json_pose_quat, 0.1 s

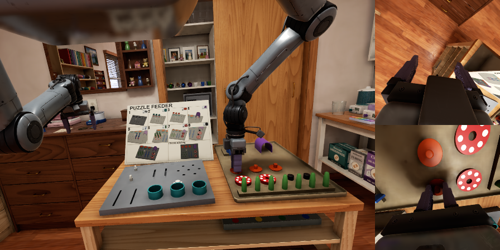R 333 -321 27, 0 0 -100, -100 9 0, 27. L 543 326 193, 28 8 -96, 30 -95 1, 94. Base. Camera -300 -103 361, 97 -6 -23, -8 -99 -8
{"right": {"position": [0.333, -0.321, 0.027], "rotation": [0.000, -0.674, 0.738, 0.002], "gripper": 0.027}, "left": {"position": [0.543, 0.326, 0.193], "rotation": [0.020, -0.977, -0.150, -0.148], "gripper": 0.094}, "base": [0.000, 0.000, 0.000]}

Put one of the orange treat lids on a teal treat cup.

{"right": {"gripper": 0.007}, "left": {"position": [0.542, 0.326, 0.193]}}
